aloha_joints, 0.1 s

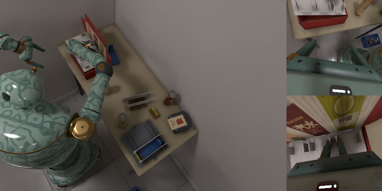R joints 104 3 -111 71 -145 95 89, 638 -55 121, 54 -31 -78, -64 -76 -14, 22. L joints 68 68 -51 127 -107 78 -33, 436 191 197, 25 -58 -78, -91 -41 1, 110. Torso joints 312. Base. Camera -111 -439 1250, 43 -2 -90, 25 -96 14
[1.183, 1.188, -0.893, 2.220, -1.868, 1.370, -0.582, 1.00, 1.823, 0.048, -1.942, 1.246, -2.530, 1.662, 1.558, 0.20, 0.312, 0.000, 0.000, 0.000]

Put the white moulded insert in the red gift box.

[1.183, 1.188, -0.893, 2.220, -1.868, 1.370, -0.582, 1.00, 1.793, 0.054, -1.953, 1.252, -2.557, 1.642, 1.592, 0.15, 0.312, 0.000, 0.000, 0.000]
